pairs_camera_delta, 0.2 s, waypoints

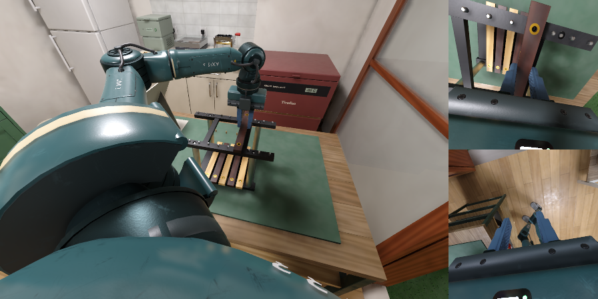R 513 329 9, -1 73 68, -24 66 -71, 46. L 69 -88 605, 0 73 68, 97 17 -18, 23. Base. Head 57 43. Camera 568, 0 -73 -68

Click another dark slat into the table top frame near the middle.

R: position x=+0 y=+0 z=+0 | L: position x=+0 y=+7 z=+6 rotation rx=+0.1 ry=+0.1 rz=-0.1 grip=-23 | base forward=+0 left=+0 turn_left=+0.0 | head pan=-0.1 tilt=+0.0
